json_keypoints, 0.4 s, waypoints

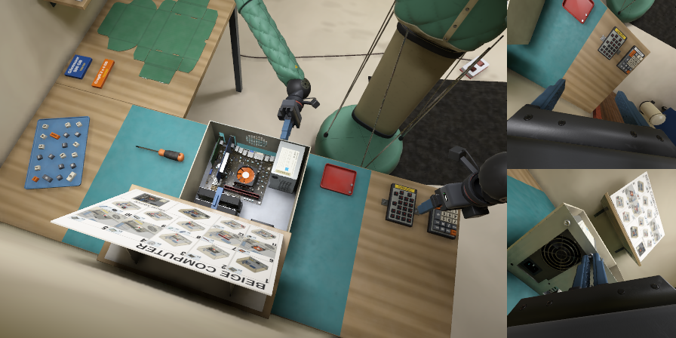R 660 -207 155, 93 36 0, 12 -31 94, 7. L 694 254 402, 0 0 -100, -69 72 0, 93. Base. Camera 1111 17 1138, -28 -23 -93, -61 80 -1
{"right": {"points": [547.7, -249.2, 155.4, 658.2, -202.3, 142.3, 661.5, -210.9, 168.1]}, "left": {"points": [694.8, 253.9, 521.6, 655.3, 294.8, 401.8, 733.3, 213.3, 401.4]}, "base": [0.0, 0.0, 0.000]}

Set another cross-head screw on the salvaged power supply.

{"right": {"points": [547.3, -247.5, 153.6, 657.6, -199.7, 145.7, 661.6, -210.6, 162.0]}, "left": {"points": [694.3, 253.8, 521.9, 654.9, 294.7, 402.0, 732.8, 213.1, 401.7]}, "base": [-0.1, -0.1, 0.000]}
